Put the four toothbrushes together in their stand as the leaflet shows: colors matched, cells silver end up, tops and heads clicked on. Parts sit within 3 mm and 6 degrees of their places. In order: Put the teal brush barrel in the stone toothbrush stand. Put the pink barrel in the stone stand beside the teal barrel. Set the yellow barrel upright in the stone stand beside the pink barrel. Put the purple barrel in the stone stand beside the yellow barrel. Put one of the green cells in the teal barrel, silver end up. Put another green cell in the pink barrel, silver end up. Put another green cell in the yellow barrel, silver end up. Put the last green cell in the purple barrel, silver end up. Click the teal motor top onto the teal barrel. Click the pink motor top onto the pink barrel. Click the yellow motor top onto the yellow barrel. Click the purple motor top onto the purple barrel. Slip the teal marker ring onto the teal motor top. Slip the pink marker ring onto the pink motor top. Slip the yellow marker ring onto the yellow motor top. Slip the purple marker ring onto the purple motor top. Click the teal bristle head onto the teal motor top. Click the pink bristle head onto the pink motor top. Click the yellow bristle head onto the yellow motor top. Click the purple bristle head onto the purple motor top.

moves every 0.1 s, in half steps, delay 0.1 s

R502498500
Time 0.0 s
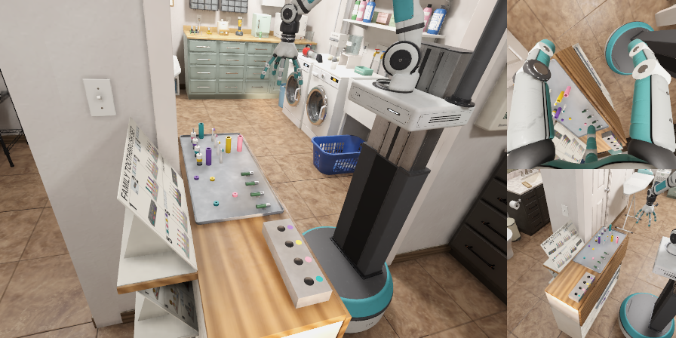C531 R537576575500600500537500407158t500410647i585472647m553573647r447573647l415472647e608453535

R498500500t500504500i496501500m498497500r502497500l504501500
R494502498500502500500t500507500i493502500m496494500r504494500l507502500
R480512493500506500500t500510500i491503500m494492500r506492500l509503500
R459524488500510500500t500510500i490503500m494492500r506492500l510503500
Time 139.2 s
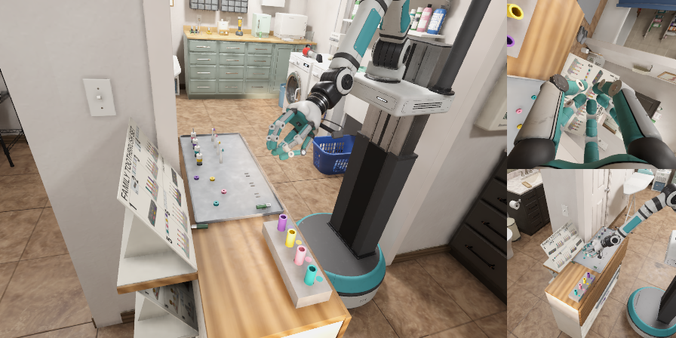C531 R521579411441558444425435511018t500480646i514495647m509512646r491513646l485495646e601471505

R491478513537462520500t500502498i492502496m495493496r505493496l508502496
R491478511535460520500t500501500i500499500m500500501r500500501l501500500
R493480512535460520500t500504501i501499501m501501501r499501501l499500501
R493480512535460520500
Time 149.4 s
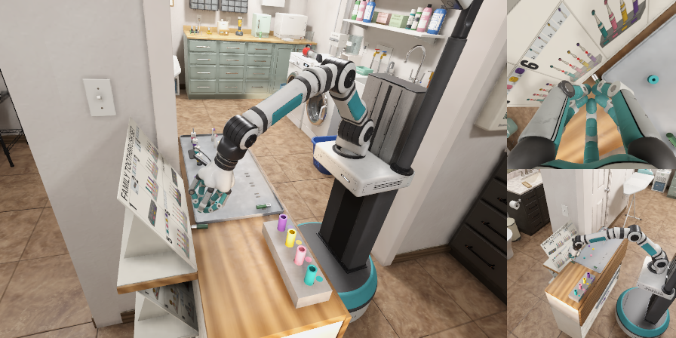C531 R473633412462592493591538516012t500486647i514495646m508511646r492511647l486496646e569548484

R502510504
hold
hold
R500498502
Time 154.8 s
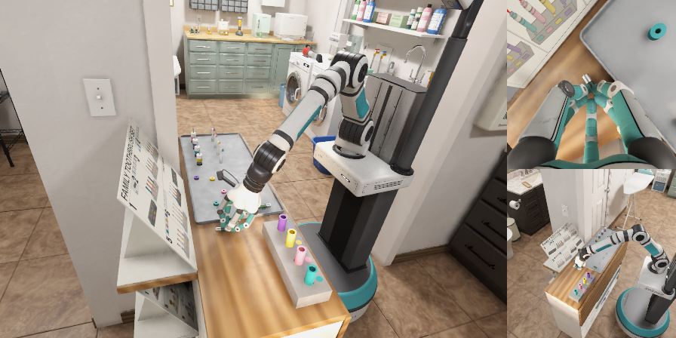C531 R493647412462592493591539516014t500486647i514495646m509512647r491512647l486496646e577542484

R482492503
R476498503
R476508503m501502501
R486510503m498498500
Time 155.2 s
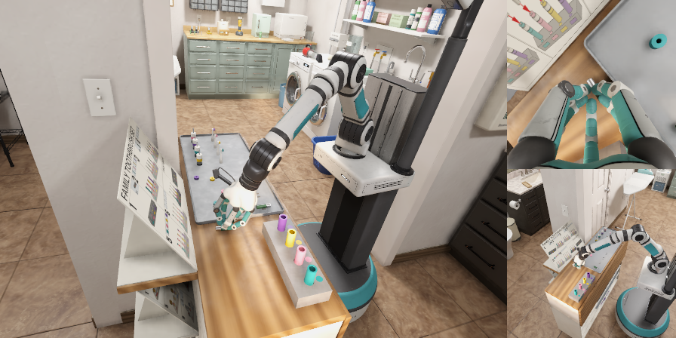C531 R490646412462592493591539517018t500486647i514495646m513518649r491512647l486496646e576544484

R498504502m496494498
Rm495493497
R502500502m495494497
R504500502m495495497r502501500
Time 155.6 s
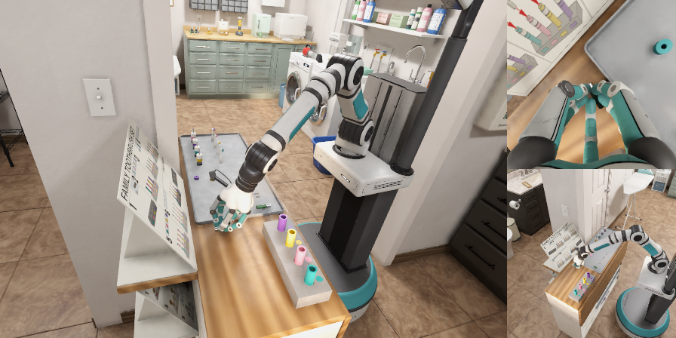C531 R488648412462592493591539517016t500485647i514495646m512515649r490511647l486496646e575545483

R510498501m495496497
R518498501m495497497r504502500
R524498501m494497496
R526498500r505501498
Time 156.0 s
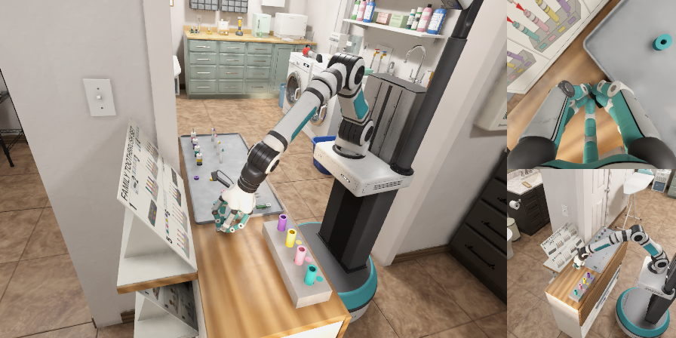C531 R490648412462592493591539517015t500485647i514495646m511511647r488512648l486496646e576544484

R526498500m494499498r506500498
R526498498r506498497
R526496498m496502500r506497497
R520498501m498504501r505496497
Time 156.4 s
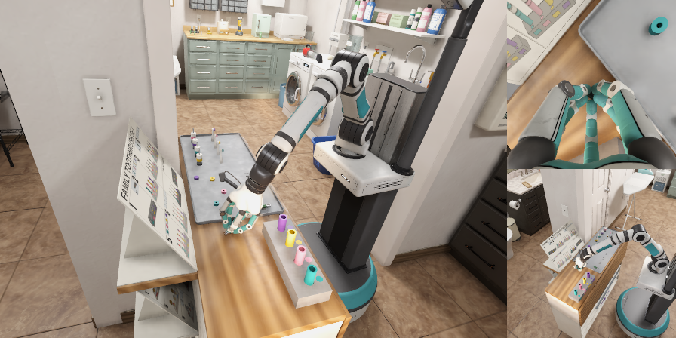C531 R496648411462592493591539517012t500485647i514495646m507507644r490515648l486496646e578542484

R512498501m501503502r501498499
R506498502m503503502r499498500
hold
hold
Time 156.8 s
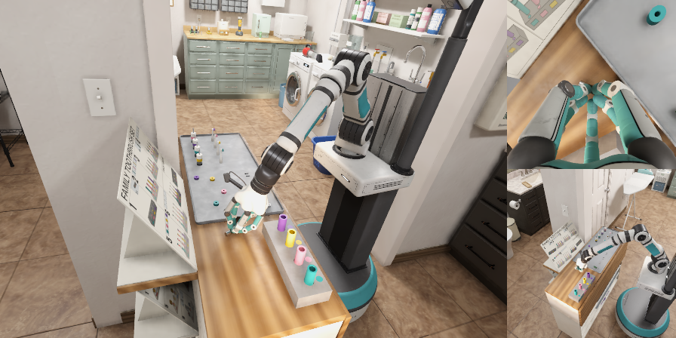C531 R499648411462592493591539517011t500486647i514495646m506509645r492513646l486496646e580541484

Rm503504502
hold
Rm503504503
Rm503505503
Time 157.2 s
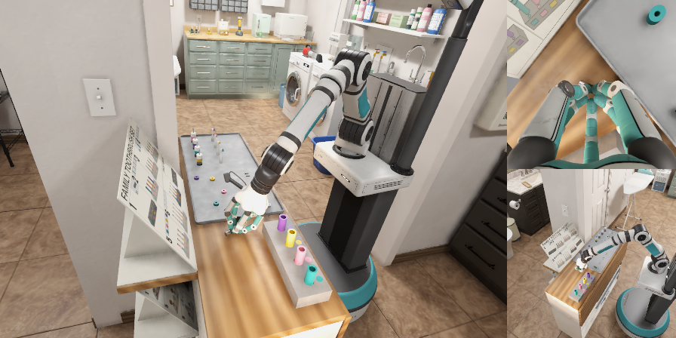C531 R499648411462592493591539517011t500486647i514495646m507510645r492512647l486496646e580541484

hold
Rm503506503
hold
Rm503506504
Rm504507504
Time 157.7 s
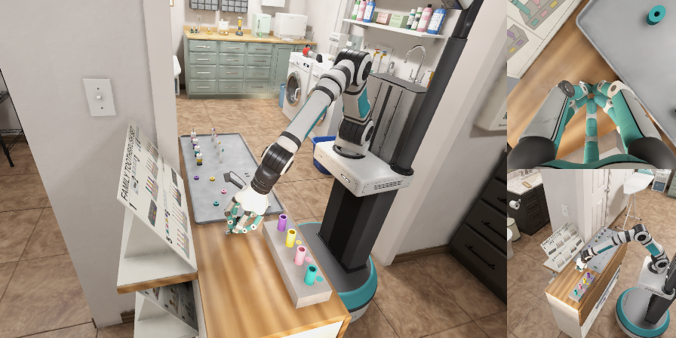C531 R499648411462592493591539517011t500486647i514495646m508510645r492512646l486496646e580541484

hold
R500496504
R500492504m504508504
R502488502
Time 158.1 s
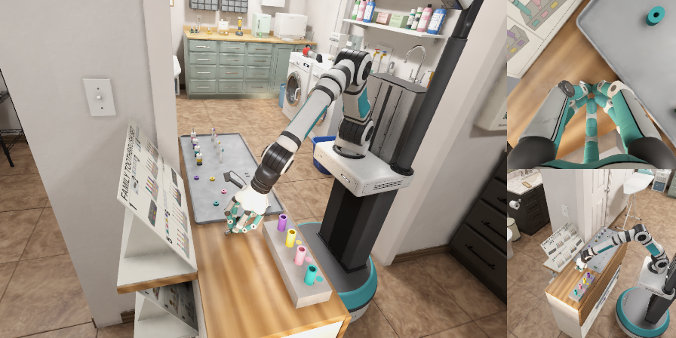C531 R499647411462592493591539517012t500486647i514495646m508511647r492512646l486496646e580541485

R502486502
hold
Rm499497498
Rm497495497
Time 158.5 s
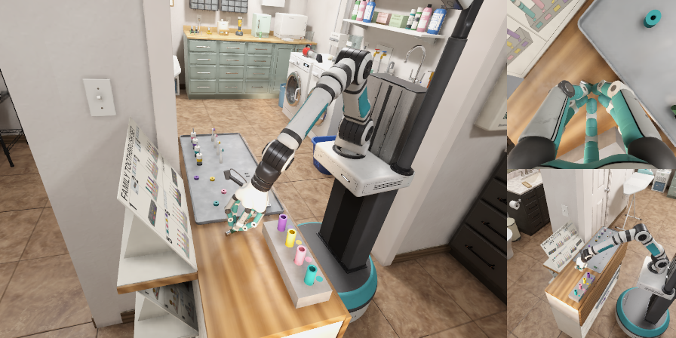C531 R499646411462592493591539517017t500486647i514495646m511517650r492512646l486496646e581540485

hold
hold
hold
R500496502t500498500i502500500m501500500r499502500l498499500
R498494502502498498500t500495500i505499500m503503500r497505500l495498500
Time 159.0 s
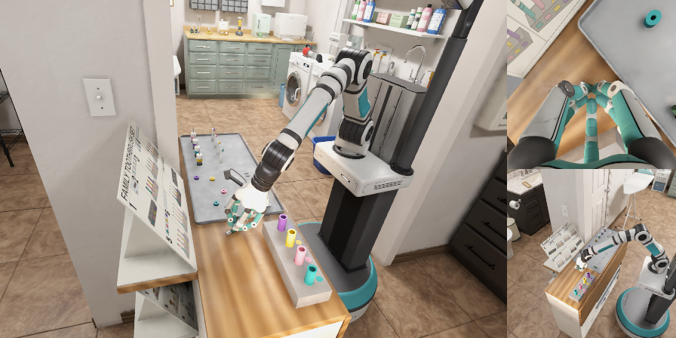C531 R499646411462592493591539517013t500485647i514495646m509513647r492512646l486496646e581540485

R496488500502492492500t500491500i508498500m505506500r495507500l492497500
R492484498503488486500t500490500i510497500m506509500r493509500l490497501
R488480499505484482500t500489500i511496500m507510500r493510500l489496501
R488480499507480478500t500492500i509497500r494508500l491497500
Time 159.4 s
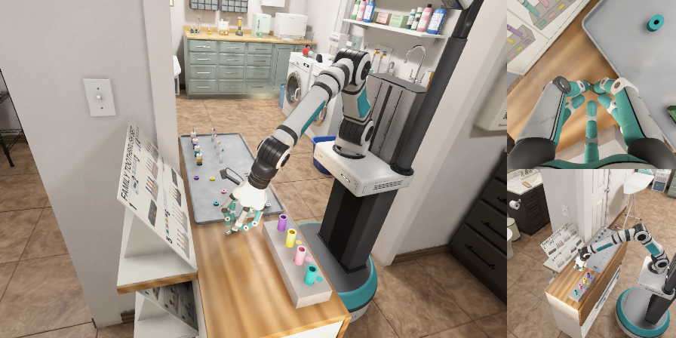C531 R498644410467594493592533522027t500477647i520494646m513517646r488517646l480493646e579541485

R488478499507478478500t500495500m504505500l494498500
R488480499509478477500
R488482497509478475500
R486486495509478477500
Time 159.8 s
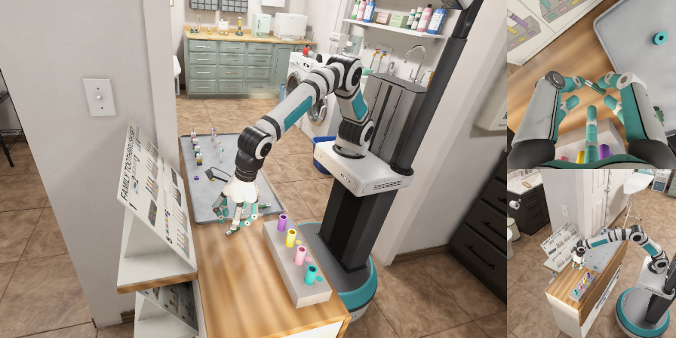C531 R495639409487599496590513541045t500469647i529491646m518525646r482525646l471490646e570549482

R488500499507482482500
R494516500505488488500
R498516502502494494500
R500508502
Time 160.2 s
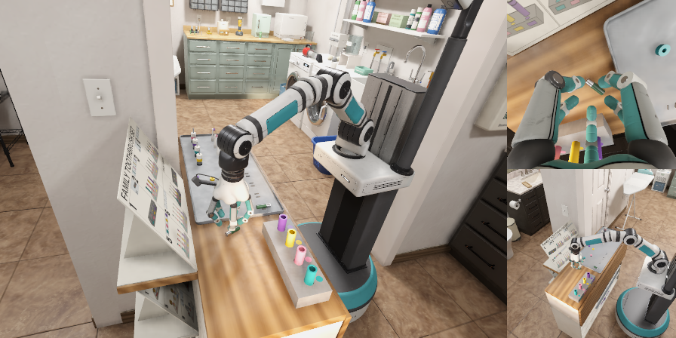C531 R493640409499600500586501551046t500469647i529491646m518525646r482525646l471490647e565556479

R500502502500500500500
hold
hold
hold
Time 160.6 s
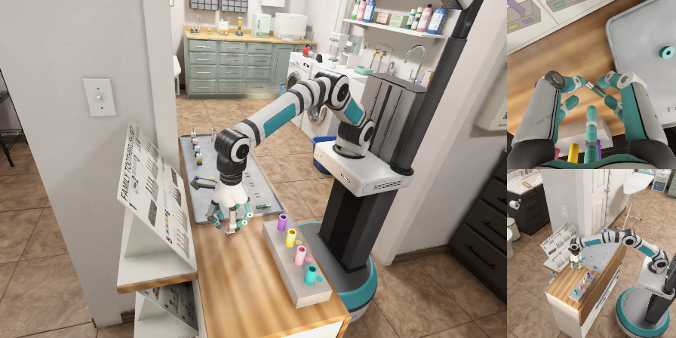C531 R493642408500600500585500552046t500469647i529491646m518525646r482525646l471490647e565557478

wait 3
R502500504
R500504504
R500518502500496500500
R498532502
R500536504
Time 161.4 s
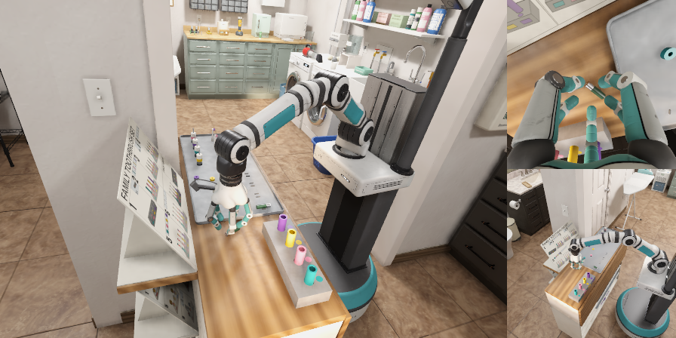C531 R493644408500600500585500553046t500469647i529491646m518525646r482525646l471490647e564557478

R500534504
R502522502
R502508502
R502500502
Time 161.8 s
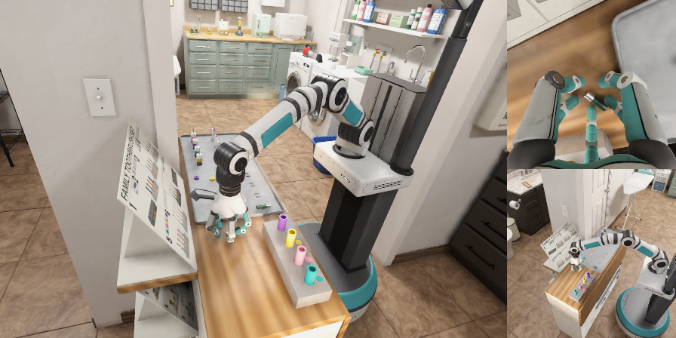C531 R493651409500600500585500553046t500469647i529491646m518525646r482525646l471490647e563560477

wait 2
Rt500504500i497501500m498497500r501498500l503501500
R500500504t500505500i496501500m497496500r502496500l504502500
Rt500505500l505502500
Rt500505500i496501500m497496500r502497500l505501500
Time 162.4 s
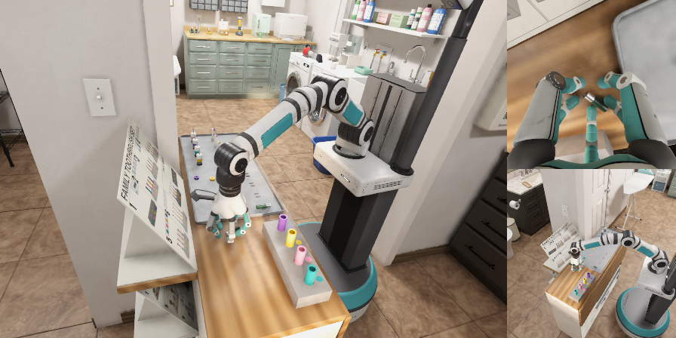C531 R493651408500600500585500553042t500472647i527491646m517523647r483524646l472491647e563560477

Rt500505500i496501500m497496500r503497500l505501500
Rt500505500i496501500m497496500r503497500l505501500
Rt500505500i496501500m497496500r503497500l505502500
Rt500505500i496502500m497496500r503496500l505502500
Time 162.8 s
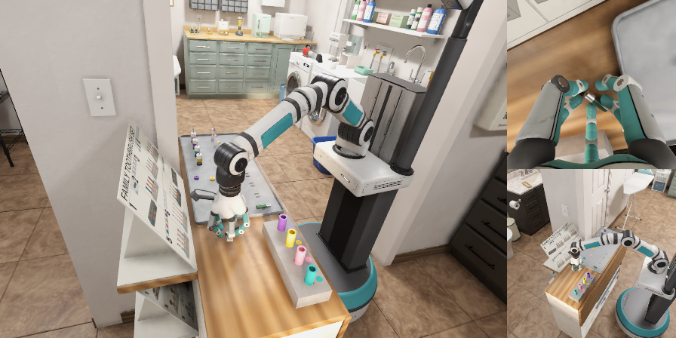C531 R493651409500600500585500553030t500478647i523492646m514519647r485520647l478493647e563560477

R502502502t500505500i496502500m496496500r500501500l505502500
Rt500505500i496502500m496495500l505502500
Rt500501499i495501500l501500499
Ri495501500m495495499l500500499
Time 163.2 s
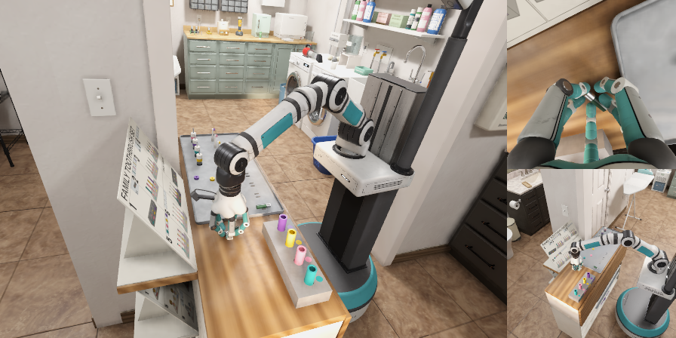C531 R493651409500600500585500553025t500483647i519494647m512516647r485520647l482495647e563560477

Rt500499500i495501500m499499499
Ri495502500m499500499
Ri495502500
Ri495502500
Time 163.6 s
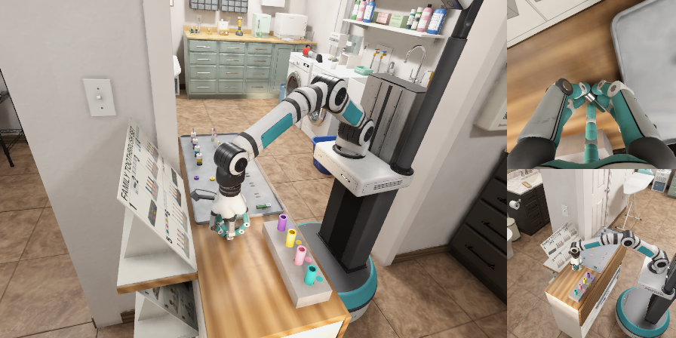C531 R493651409500600501585499553025t500483647i514495647m511514647r484520647l482495646e563560477

Rt500499500i495502500
Ri494502500
R502502502t500503498i496501497m497497498r503497498l504501498
Rt500507497i492502494m494493495r506493496l508502496
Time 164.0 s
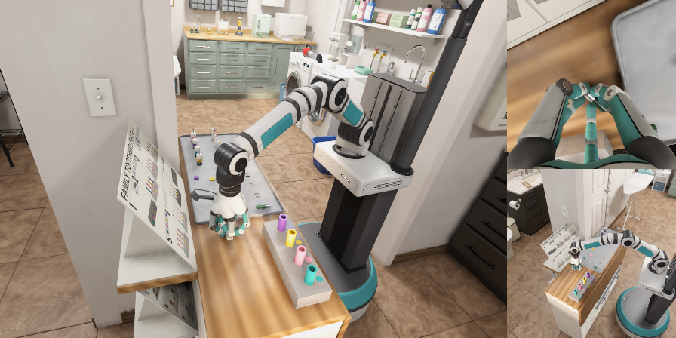C531 R493651409500600500585500553025t500482647i509498648m511514647r484521647l481495647e563560477

Rt500507497i492502493m493492495r507491495l510502495
Rm494494496r506493496
Rr506495497
Ri492502496m495496497r506497498
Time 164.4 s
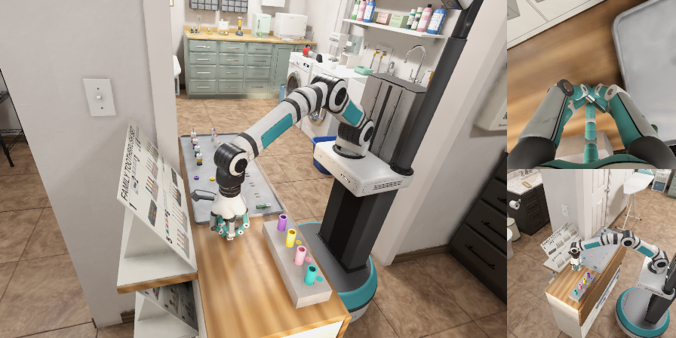C531 R493652409500600500585500553018t500486645i508498646m510511645r485517645l483496646e563560477

hold
Ri492501496l509501496
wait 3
R502494502m494497497r507498498l509500496
R502482502
R500472502
R500474504
R500484504
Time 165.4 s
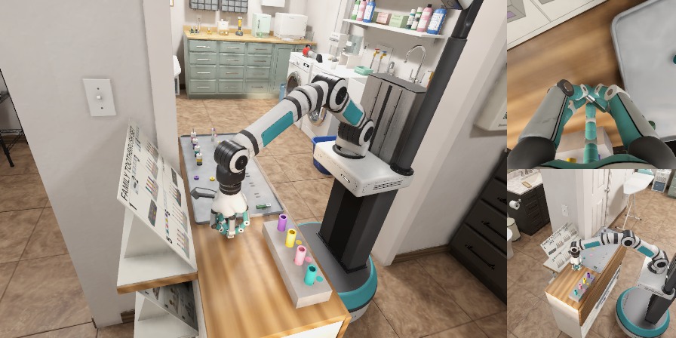C531 R493649408500600500585500553018t500486645i508498646m510511645r485517646l483496646e564559477

hold
Rt500504498i492500496r508498497l510499496
hold
hold
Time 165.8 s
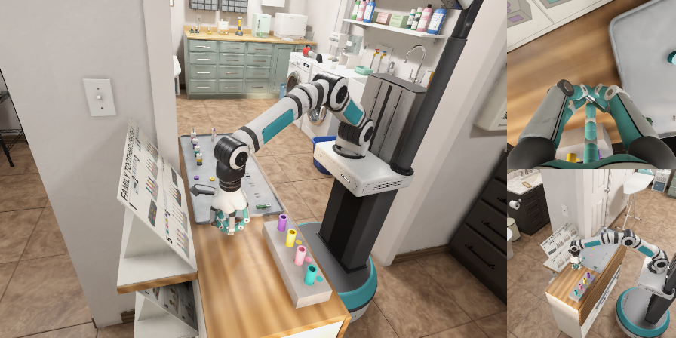C531 R493647409500600500585500553018t500486645i508498646m510511645r486518646l483496646e564558477

hold
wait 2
R502492502500500502500
R502484502500500504500l510498495
R506470500505504512500
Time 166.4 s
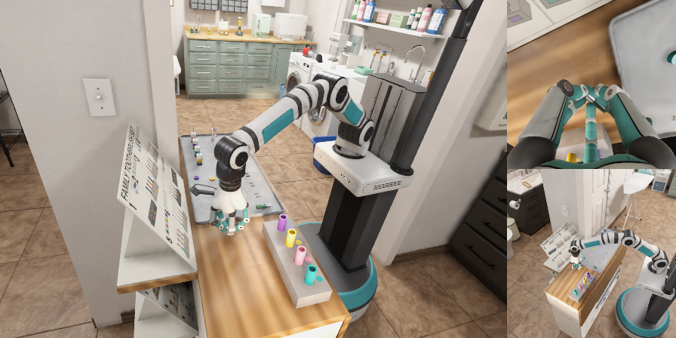C531 R493647409500600500585500553018t500486645i509497646m510511645r486518646l483496646e564558477

R508458500511508519500
R516450497516510525500
R520450495518512531500
R524454493516512533500
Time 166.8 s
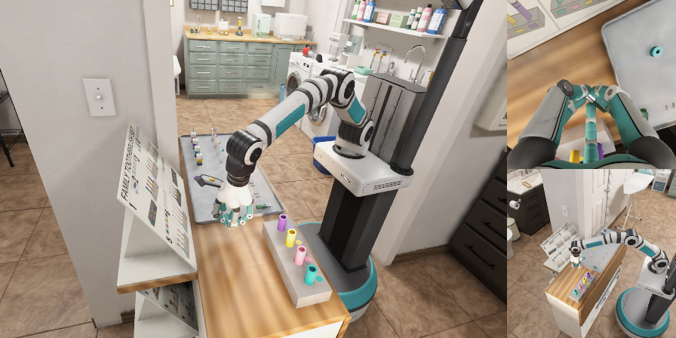C531 R494639408487599508587508549018t500486645i509497646m510511645r486518646l483495646e570553477

R528460492516512535500i491499495m493498497r508499497l510498495
R530464492514510535500
R529468490512508537500
R532472492510508537500
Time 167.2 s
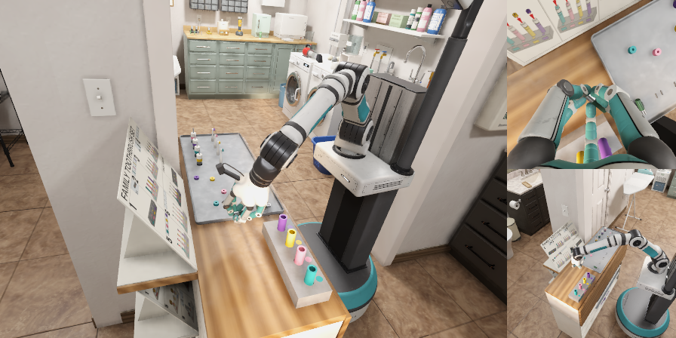C531 R499630406463590520586526543018t500486645i509497646m510511645r486518645l483495646e579548475

R533476490508506538500
R534478492506502540500
R534480492504500540500
R534482492502498538500
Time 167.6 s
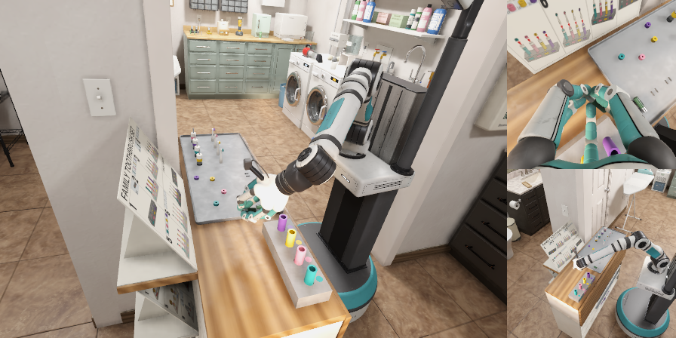C531 R505624404439574527577548542018t500486645i509497646m510511645r486518645l483495646e588545474

R534484492500494538500
R536486492496492538500t501505497r508499498
R538486492494490538500
R536486492492486537500
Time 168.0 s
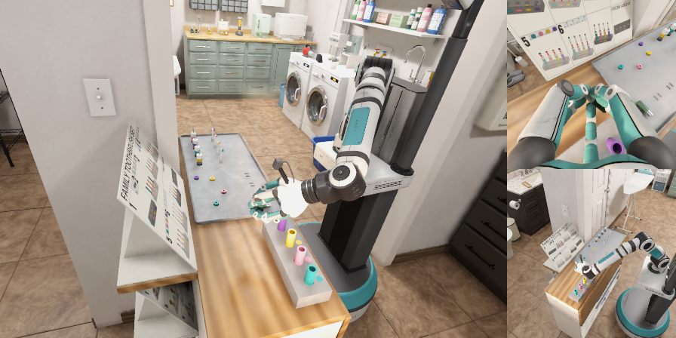C531 R513620402417551523555571544018t500486645i509497646m510511645r486518645l483495646e597542474

R536488492492482535500
R536488494490480533500
R536488494486480529500
R538488494484478527500
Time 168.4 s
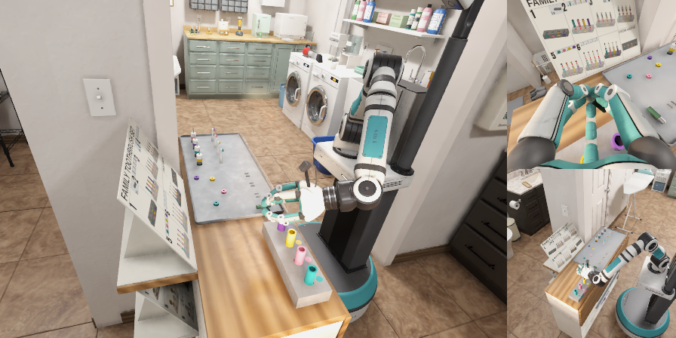C531 R519617399405531509532584544018t500486645i509497646m510511645r486518646l483495646e601540475

R538486492483474525500
R540486492481472521500
R542490492481470517500t501505498m492499498l510497496
R544492491481470513500
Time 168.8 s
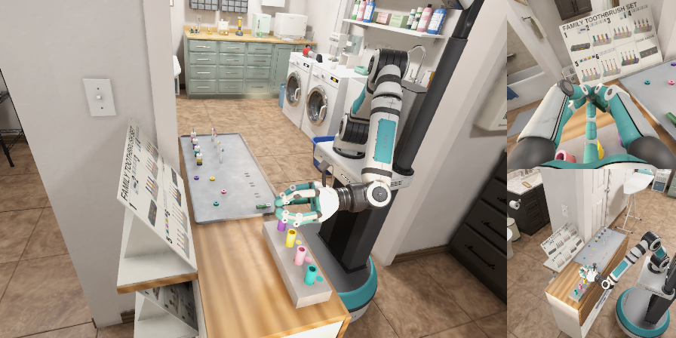C531 R528614397402513487508593536018t500486645i509497646m510511645r486518646l483495646e605537478

R543498489481470511500
R538516492486472507500
R530532494492476502500
R516528497496486500500
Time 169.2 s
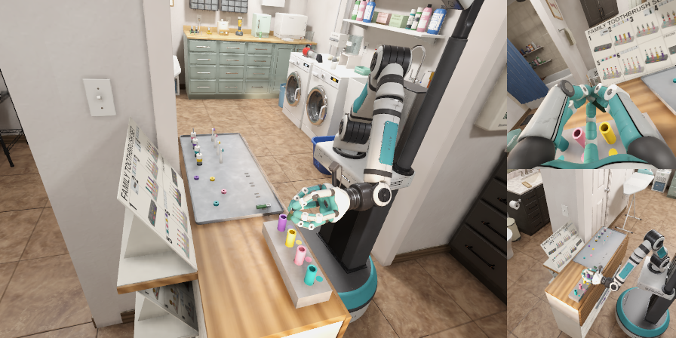C531 R537615393407502465494597523018t500487645i508497646m510512646r486518646l483495646e607535481

R504514502
R498504504
hold
R500498502
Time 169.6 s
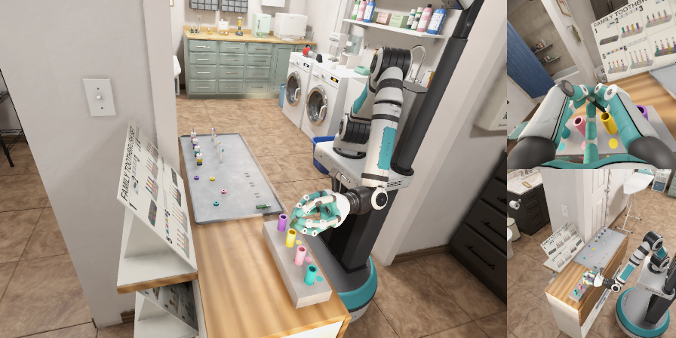C531 R539619393409502459492598521018t500487645i508497646m510512646r486518646l483495646e607536479

hold
hold
Rt501504497m492498496l510499495
hold
hold
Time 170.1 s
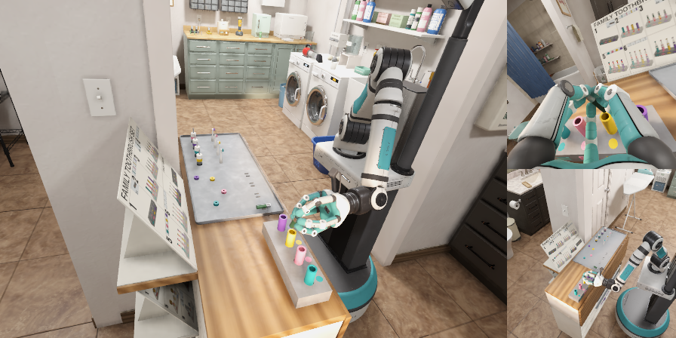C531 R539619393409502459492597521018t500487645i508497646m510512646r486518646l483495646e607536479

R504508502500498502500
R506516502
R504516502500498502500
R502508502500500502500
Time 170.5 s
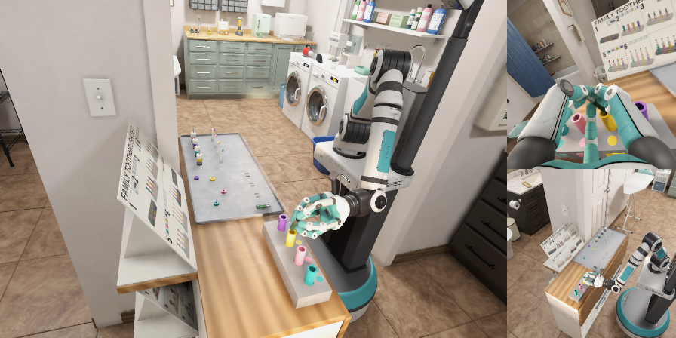C531 R540622393409501458491597521018t500487645i508497646m510512645r486518646l484495646e607537477

R500504502
R500502502t501504499m492497497
R502502500
R504500498
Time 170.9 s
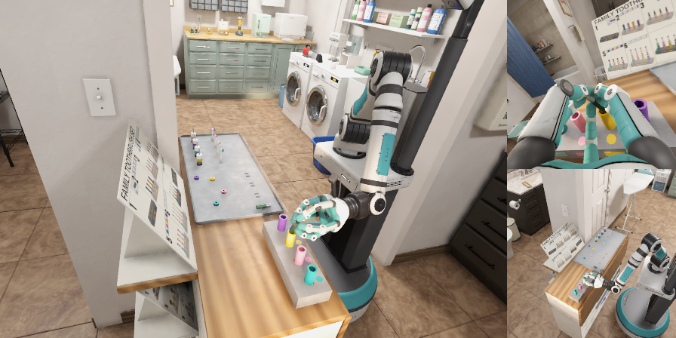C531 R540623392409500458491597521018t500487645i508497646m510512646r486518646l484495646e607539475

R504500498498500498500
R502502500496500498500t501504497l510500495
R500502504488500495500t501504497i491500495
R498502508481500491500t501503497
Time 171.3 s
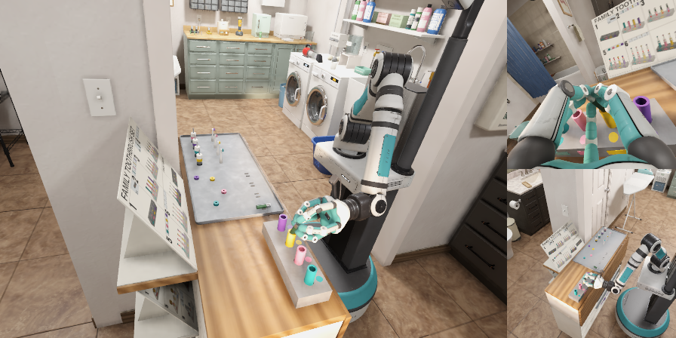C531 R540624392409501458493598517018t500487645i508497646m510512646r486518646l484495646e607539475

R497502512475500489500t501503498i492500495
R495504514473500490500
R495506512473500490500
R497508512475500489500
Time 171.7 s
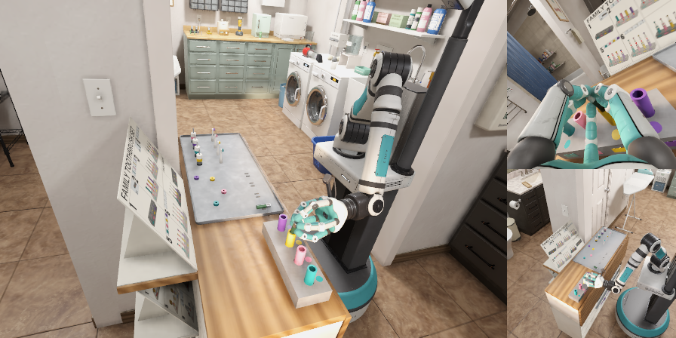C531 R539625394409500458501600498018t500487645i509497646m510512646r486518646l484495646e606539475

R498504508486500493500
hold
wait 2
Rt501502500i495500498m496499499r504499499l505500498
Rt500499500i499500500m500499500r500499500l501500500
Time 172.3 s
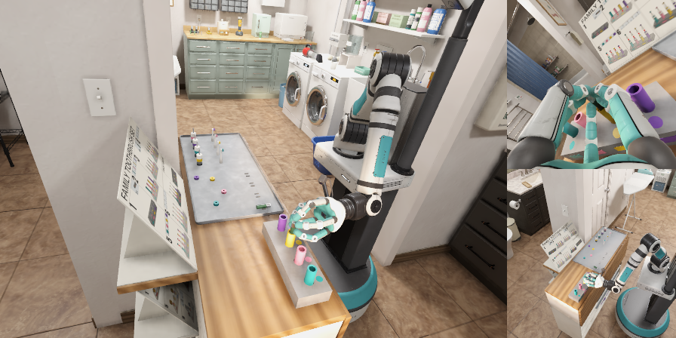C531 R539626395409501458505600492018t500487645i509497646m510512646r486518646l484495646e606539475

Ri501500500m500501500r500501500l499500500
Rm500501500r500501500
Rt500499499i501499499l499499499
Rt500498500m500502500r500502500l499499500
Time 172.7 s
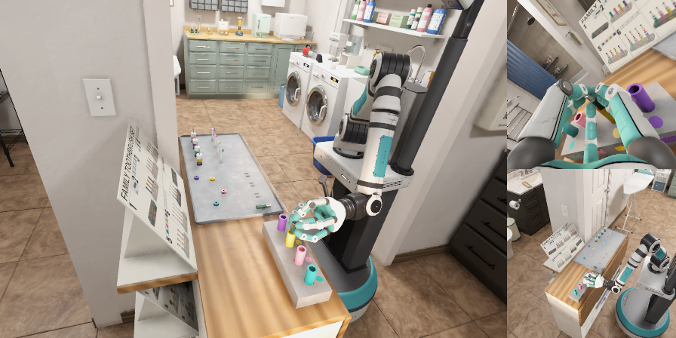C531 R539626395409501458505600492021t500486645i510497646m512512646r485519646l482495646e606539475

Rt500494501i505498500m503505500r497505500l495498500
Rt500490501i512496500m505510499r494509499l492497500
Rt500489502i516495501m505510500r494509500l491497501
Rt500492501m504507500r497505500l494498501
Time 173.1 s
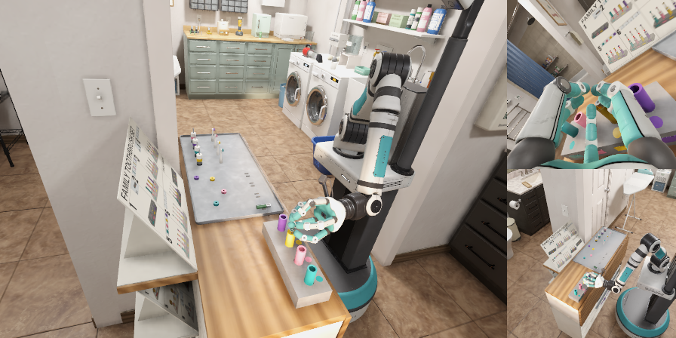C531 R539626395409501458505600492031t500480645i514495645m514517646r483523646l479493646e606539475

Rt500495501m502503501r500501501
Rr501499500
R500496504i502500500r502498500
R502492504r502497500
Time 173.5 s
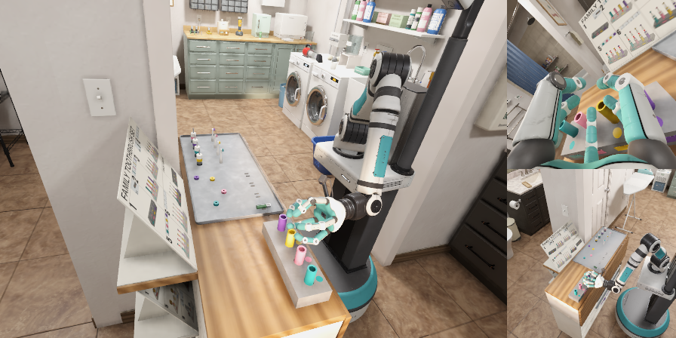C531 R539626395409501458505600492045t500472647i527491646m517523647r480528647l473491647e606539475

R506474506498500500500
R513448509496502498500r502497500
R509444521487510491500
R498464538477522479500
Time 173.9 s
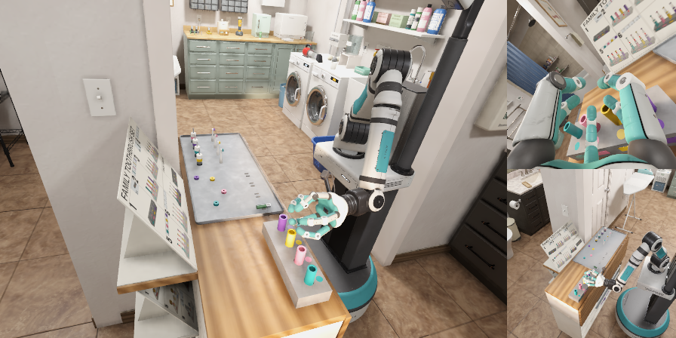C531 R540620396409501458505599490043t500471647i528491646m517523647r482525647l473491647e607536479

R489488547470532472500
R487500543468536468500
R486506537466536470500
R486508535466536472500
